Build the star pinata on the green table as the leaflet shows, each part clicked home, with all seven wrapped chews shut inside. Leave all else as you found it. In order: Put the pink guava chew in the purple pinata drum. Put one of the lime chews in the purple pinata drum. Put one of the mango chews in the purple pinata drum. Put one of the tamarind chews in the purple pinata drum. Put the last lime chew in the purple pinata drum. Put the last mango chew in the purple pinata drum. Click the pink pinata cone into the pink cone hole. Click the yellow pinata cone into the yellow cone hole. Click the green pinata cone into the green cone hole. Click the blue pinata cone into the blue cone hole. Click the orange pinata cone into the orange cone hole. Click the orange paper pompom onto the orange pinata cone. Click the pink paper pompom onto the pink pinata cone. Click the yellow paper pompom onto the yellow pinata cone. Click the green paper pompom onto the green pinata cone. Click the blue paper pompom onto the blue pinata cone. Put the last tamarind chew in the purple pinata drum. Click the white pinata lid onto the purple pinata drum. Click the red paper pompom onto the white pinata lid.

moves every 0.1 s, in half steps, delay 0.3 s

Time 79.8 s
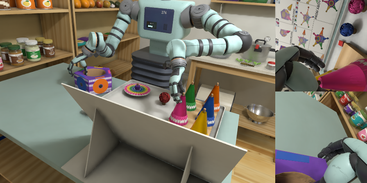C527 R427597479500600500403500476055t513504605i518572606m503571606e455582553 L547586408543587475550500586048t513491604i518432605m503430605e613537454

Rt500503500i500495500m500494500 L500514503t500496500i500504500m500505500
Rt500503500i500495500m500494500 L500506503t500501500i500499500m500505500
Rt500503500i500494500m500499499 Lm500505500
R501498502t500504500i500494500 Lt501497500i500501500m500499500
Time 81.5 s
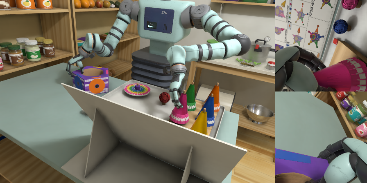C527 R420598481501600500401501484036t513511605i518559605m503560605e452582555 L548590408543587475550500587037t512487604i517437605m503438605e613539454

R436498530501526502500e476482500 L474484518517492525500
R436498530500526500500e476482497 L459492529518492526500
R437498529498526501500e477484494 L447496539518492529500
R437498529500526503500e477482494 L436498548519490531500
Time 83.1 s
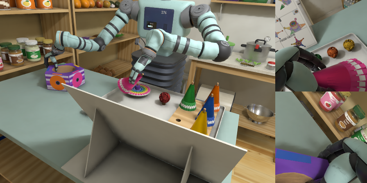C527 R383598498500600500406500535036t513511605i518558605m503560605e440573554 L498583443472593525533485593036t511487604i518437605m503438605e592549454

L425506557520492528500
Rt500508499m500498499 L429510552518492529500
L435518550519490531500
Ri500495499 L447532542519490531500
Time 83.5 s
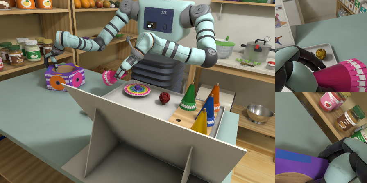C527 R383598498500600500406500535035t513511605i518558605m503560605e440573554 L480583456451579536531477592036t512487604i518437605m503438605e582559459

L457548533518490529500
L464562525517490527500
L467570523513492525500
Rt501507500i499496500 L465562520509496516500
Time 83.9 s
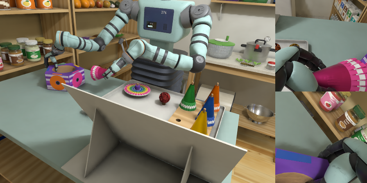C527 R383598498500600500406500535035t513511604i518558605m503559605e440573554 L464588467433561543530470590036t512487604i518437605m503438605e574569468

Rt501506500i499497500m500499500 L461546518e466508524
L466526514e464500515
Rt500507500i500496499 L475512510498498501500e472498512
Rt500508500 L487504506e485498506
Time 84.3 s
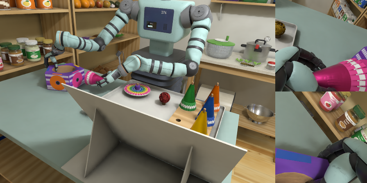C527 R383598498500600500406500535035t513511604i518558606m503559605e440573554 L455601472422544545531465588036t512487604i518437605m503438605e571578480

Rt500509499i500496499 Le493500500
hold
L502496499
Ri499495499m501498499
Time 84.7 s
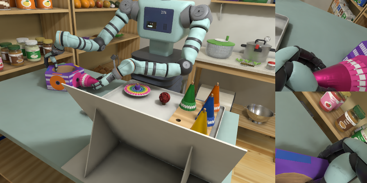C527 R383598498500600500406500535035t513510605i518558606m503559605e440573554 L449605475421543544531465588037t512487604i518437605m503438605e565578482

L497498495499504498500
L490498490499508498500
Rt501507500i500496499 L488498486499508498500t500493499
Rt501506500m500499500 L491496487
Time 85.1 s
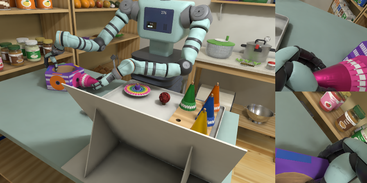C527 R383598498500600500406500535035t513511604i518558606m503560605e440573554 L449605474421543544531465589037t512487604i518437605m503438605e565578482

Rt501507499 L494496495500502500500
Rt501509499m500498500 L497496502
Ri499495499 L496496505
L495496503
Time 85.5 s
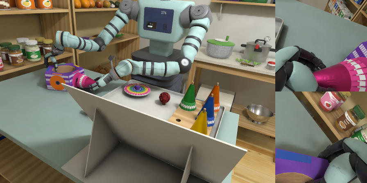C527 R383598498500600500406500535035t513511605i518558605m504560605e440573554 L447605472424544548535466587037t512487604i518437605m503438605e562574478

Rt500507499i500496499 L493496505
Rt500506500m500499500 L493498505
L493498505
L493496505
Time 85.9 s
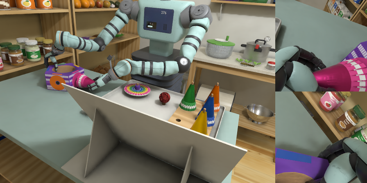C527 R383598498500600500406500535035t513511604i518558605m503560605e440573554 L445605472424544548535466587037t512487604i518437605m503438605e560574478

Rt501507499 L495496503
Rt501508499m500498499
hold
hold
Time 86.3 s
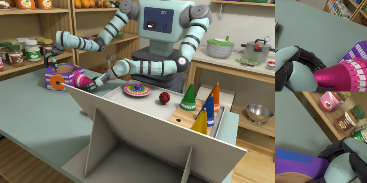C527 R383598498500600500406500535035t513511605i518558605m503560605e440573554 L443605473424544548535466587037t512487604i518437605m503438605e558573479

Rt500506500m500499500
hold
L506498501
L507498500
Rt501507499
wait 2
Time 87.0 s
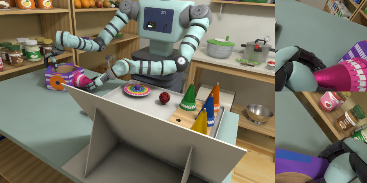C527 R383598498500600500406500535035t513511605i518558605m503560605e440573554 L443606473424544548535466587037t512487604i518437605m503438605e558574479

Rt501510499i499494499m501497499 L493496505t501489499i500508499m500504499
Rt501512499i499493499 L484496509t501485498i500510498m500505499
Rm500496499 L480496509
Rt501512499i499492498 L480496509t501485498i500510498m500505499
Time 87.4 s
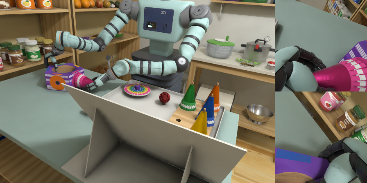C527 R383598498500600500406500535035t513511604i518558605m503560605e440573554 L443606473424544548535466587037t512487604i518437605m503438605e559574479

L482496510
Rt501511498i499489497m501494498 L481496511
Rt501511499i499486497m501492498 L480496514
R508498497499500498500m501489497 L482496513t504484498
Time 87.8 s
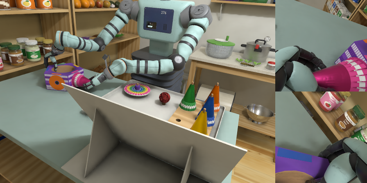C527 R383598498500600500406499535034t513513604i518560606m503561605e440573554 L439606474424544548535465587036t511487604i518438605m503439605e554572481

Rt501509499 L486496512
Rm501489497
hold
hold
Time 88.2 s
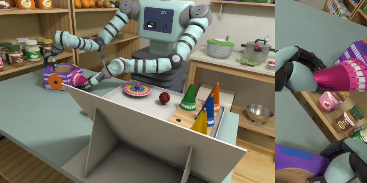C527 R382598498499600500407499536034t513517604i518564606m503564606e440573554 L437605475424545548535465587036t509487604i518438605m503439605e551571482

Rt500504500i500492499m501494499 L502498506t502492499i500505499m500503499
R511496495t500499500i500499500m500499500 L516498501t500499500i500500501m500501500
R509482496i500501500m500501500 L530494494t499501500i500499500m500499500e527504483
R508468497t500499500i499502500m500502500 L543488485t499501500i500498500m500498500
R505452497500496500500t500499500i500503500m500503500 L560472475500502500500t500502500i500498500m500497500
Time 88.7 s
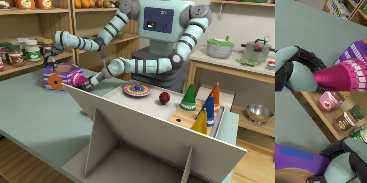C527 R382598498499600500407499536034t513517605i518564606m503564606e440573554 L437605475424544548535465587037t510488604i518438605m503439605e552572482

R504448495500490500500t500498500i500503500m500503500 L575460467498502497500t501506500i500492500m500491500
R501466487500482500500t500493500i500508499m500508499 L581460455492502486500t502511500i500487500m500486500
R499488481500474500500t500488500i500511499m500511499 L580462444488502476500t502510500i500487500m501487500
R497496478500468500500t500488500i500510499m501510499 L580466437488504472500t502506500e548446437
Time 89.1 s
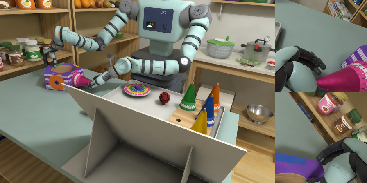C527 R383591497500600500406500533039t513515605i518566606m503567606e440572552 L448602470425545548535466587041t509489604i518436605m503436605e561573477

R498496477500464500500m501505500 L579468435487504468500e545438439
R500496476500464500500 L581468434484504467500m500499500e539438448
R502496474498464501500 L581468434484504467500e538438454
R506496477498464501500 L581468434484504467500
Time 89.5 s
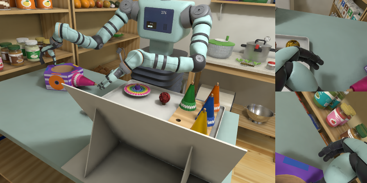C527 R382589492500600500401500513062t513503605i518577605m503578605e437570553 L465595458435561544530468590065t512499604i518422606m504422605e574567466

R507496478499464498500e479486515 L581470434486504466500
R508496477499464498500e480484514 L581470434486504466500
R508496477497464500500e484486509 L579470435484504467500
R510496476497464500500e486488508 L579470435484502467500
